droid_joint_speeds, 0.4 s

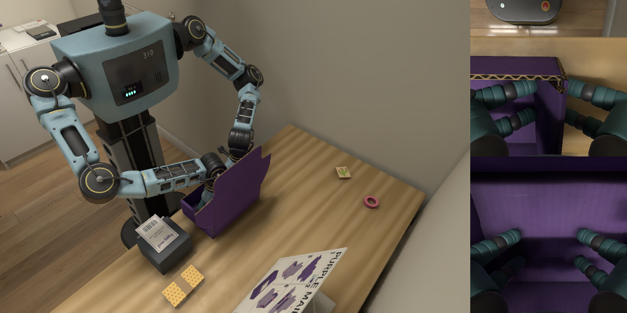R joints 54 13 -88 83 56 -80 -19, 407 3 7, 0 0 -100, -1 100 0, 59, tips 19 -37 120, 19 38 120, -19 39 120, -19 -37 120. L joints 34 39 -65 105 51 -90 -32, 366 142 14, -10 0 -100, 0 100 0, 20, tips 19 19 107, 19 -18 107, -19 -18 106, -19 17 107. Torso joints 767. Base. Camera 864 -389 865, -49 52 -70, 73 68 0

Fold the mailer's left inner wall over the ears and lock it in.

[0.00, 0.00, 0.00, 0.01, 0.00, 0.00, 0.00, 0.61, 0.000, 0.000, 0.000, 0.000, 0.000, 0.000, 0.000, 0.000, 0.000, 0.000, 0.000, 0.000, 0.08, -0.17, 0.04, -0.39, 0.33, -0.22, -0.20, 0.87, 0.000, -0.005, -0.002, 0.000, 0.006, -0.001, 0.000, 0.007, -0.004, 0.000, -0.005, -0.002, 0.000, 0.000, 0.000, 0.000]
